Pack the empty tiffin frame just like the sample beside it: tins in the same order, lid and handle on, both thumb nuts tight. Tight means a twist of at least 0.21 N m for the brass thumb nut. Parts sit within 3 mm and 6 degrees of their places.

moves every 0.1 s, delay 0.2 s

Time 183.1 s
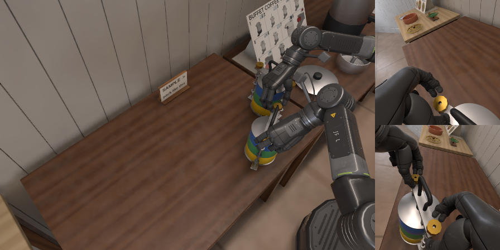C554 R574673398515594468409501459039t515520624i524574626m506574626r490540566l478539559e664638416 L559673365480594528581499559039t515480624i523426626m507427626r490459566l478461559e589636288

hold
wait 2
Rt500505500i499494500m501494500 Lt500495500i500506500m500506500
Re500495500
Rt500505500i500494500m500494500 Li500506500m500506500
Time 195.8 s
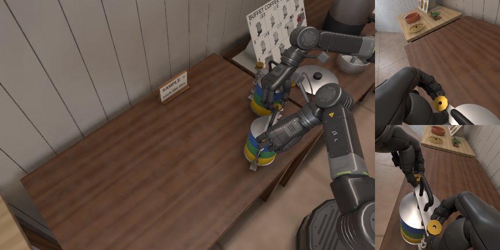C554 R573673397515594468408501460024t515526624i524565626m506565626r490540566l479539560e664636415 L558673364481594528581499558024t515476625i524437626m507437626r490460566l479461560e589636288

R504498501501524501500i499493498r500500497 L500499500500524501500t501483495i498508497m499507497
R505498501500533500500t501513497i499492498m500493498r500500497l501501497 L499498499501532501500t501484496i499509497m500507497r500500497l501499497e502502465
R505498500500536501500 L499498499501536500500r500500497
R504498500500536501500r500500497 L499498499501536500500l500500498
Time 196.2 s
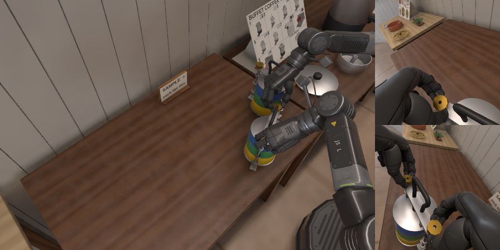C554 R573673397505594466400501490022t515528624i524565626m506565625r491540562l480539556e673636428 L558673364490594533595499530021t515473624i524436625m506437625r490460563l479461557e589636278

R504499500500537501500r500500497l500500498e508472504 L499498499500536500500t500485496r500500497l500500498e506502469
R504499499500537500500e502470495 L499497500501536501500
R504498499500536500500t502513497m499493497r499501497l500500498 L499497500501537500500r500499497l500499498
R503499499500536500500 L498497500501537500500
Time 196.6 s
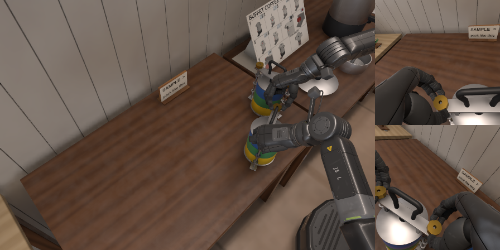C554 R574673397486594469409500542022t514528624i525564626m507565626r491540559l479540553e677625432 L558673364508594533598499478021t515473625i525436625m506437625r490460560l479460554e591637265

R502499498500537500500 L498497501501536500500
R503498498500537500500t503513496r500501499l500501499 L499497501501536500500r500499498l500499498
R502498498501536500500 L499497501501536500500
R502498498501537500500e476506466 L499497501501537500500
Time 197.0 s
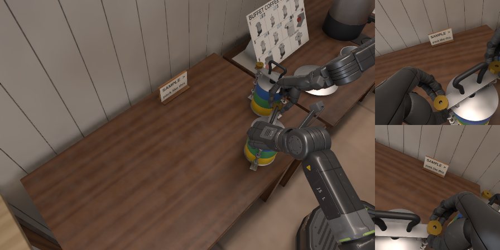C554 R574673397473594480442500581021t514528624i525564626m506564625r490541557l479540552e672619424 L557673364524594525574499433021t516473625i525436625m506437625r490459558l478459552e592640263

R502498497501537500500m500495498r500502499l500501499e475519465 L499496501501537500500t499485496i498510497m500506498r500499499
R502498497500535500500e476525464 L500496502501535500500
R502499498500529500500e480523466 L501496501501530500500
R502499499500522500500 L502496501501522500500
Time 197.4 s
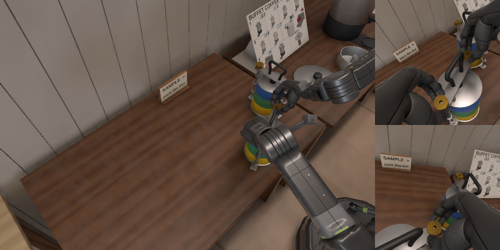C554 R574673396467594497489499599021t514527624i525563626m506564625r490543556l478542551e663625410 L557673365533594511531500405021t515472624i524436626m506437625r490458556l478459551e590643273

R502499500500512500500 L502496500500512500500
hold
hold
hold
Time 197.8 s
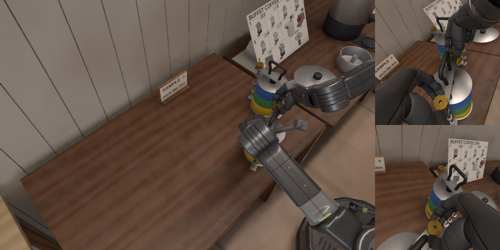C554 R574673396467594504510499599021t514527624i525563626m506564625r490543556l478542551e659628402 L557673365535594504510501401021t515472624i524435626m506436626r490458556l478459551e589643280

Rt502507499i499497499m500497499 Lt500493499i499505499m500504499
Rt499500500i500499500m500500501 Lt501500500i500501500m500501500
Rt500499500i500501500m500501500 L501497500500499500500t500501500i500499500m500499500
R502499500500498500500t500499500i500502500m500502500 L501497500500498500500t500502500i500499500m500499500
R502499501500490500500t501499500i500503500m500503500 L502498499500490500500i500498499m500498499
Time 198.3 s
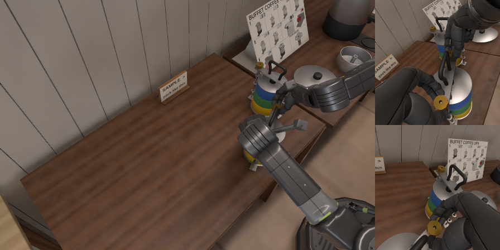C554 R574673396467594504510499599024t514525624i525564626m506565625r490543556l478542551e659628403 L557672365534594504510501401024t515473625i525434626m507435626r490458556l478459551e589642280

R502499502500480500500t500498500i500503500m500503500 L502499499500480500500t500503500i500497500m500497500
R502498503499469501500t500493500i500509500m500507500r500499504l500499503 L502500499499469500500t500507500i500492500m500492500r500500503l500500502
R502498503499461501500t500493500i499507500e523500544 L503499499499461500500t500506500i499494500m500493500r500501503l500501503e506491464
R501499504499457500500t501496500r500498507l501498506 L504498499500457500500r500502507l501502506
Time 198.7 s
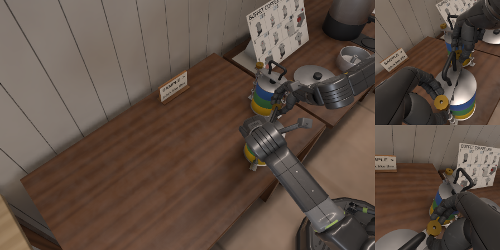C554 R574673396467594495484499599031t514523624i525569626m506569625r490543557l478541551e663628413 L557672364532594512536500407031t514477625i525430626m507431626r490458556l478459551e590643272

R501499503499457500500t501500500m501502500l500499503 L504498498500457500500l500501504
R500499502499456500500r499500503e522509530 L503499498500457500500t501500500e502498492
R499499502499455501500r500500502l500500502 L503500499500455500500r500500502l500500502
R498498502499456501500r500500502e512510515 L504499500500455500500r500500502
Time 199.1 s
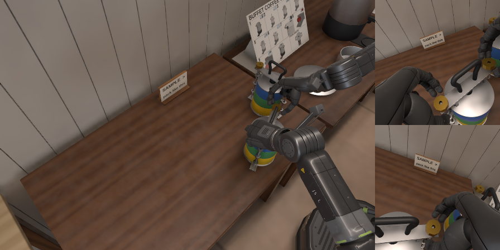C554 R574673397477594477430501571039t515519624i524574626m506573625r490541563l478540556e673630428 L557672364519594528583500444039t515480625i524426626m507426626r490460563l478460556e592639262

R498498502499458501500 L504499500500457500500r500500502
R498497501499460501500r500500502l500500502 L504498500500459500500r500500502l500500502
R498499500499461500500 L504500500499461500500
R498499500499461500500l501500501 L503500501499461499500l501500501e495492541
